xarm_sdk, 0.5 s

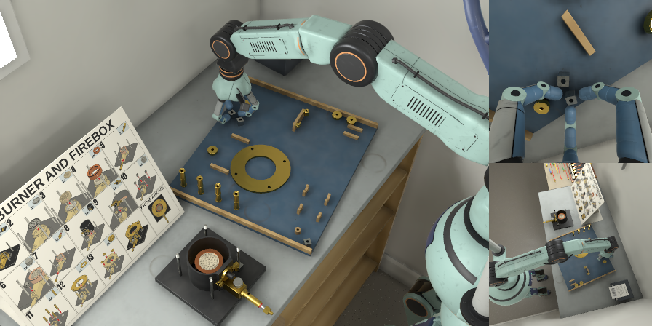R 675 28 18, 1 -1 -100, 87 49 0, 28, tips 0 -22 133, 19 11 133, -19 11 133. Base. Camera -48 901 1229, 39 -49 -78, -79 -61 0
arm.set_servo_cartesian([674.8, 28.3, 17.7, 180.0, 0.6, 119.4])
arm.set_gripper_position(169)
arm.move_thumb(0.0, -21.9, 132.7)
arm.move_index(18.8, 11.4, 132.8)
arm.move_middle(-19.5, 11.0, 132.8)
base.move(0.0, 0.0, 0.0)

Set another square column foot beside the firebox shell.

arm.set_servo_cartesian([674.8, 28.3, 12.7, 179.8, 0.7, 119.4])
arm.set_gripper_position(113)
arm.move_thumb(0.0, -16.9, 132.7)
arm.move_index(14.8, 8.4, 132.8)
arm.move_middle(-14.5, 9.0, 132.8)
